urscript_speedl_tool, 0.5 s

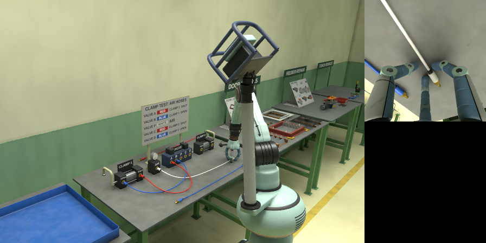R 366 917 1897, 0 100 0, 28 0 96, 33, tips 0 -24 146, 21 13 146, -21 12 146. Base. Camera 932, 1 32 95, 100 -3 0

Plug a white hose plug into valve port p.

speedl(in_tool([0.000, 0.002, -0.003, 0.00, 0.00, 0.00]), a=5)
rq_move(212)
set_thumb([0.000, 0.008, 0.000])
set_index([-0.008, -0.006, -0.001])
set_middle([0.007, -0.005, 0.000])
set_base([0.000, 0.000, 0.000])
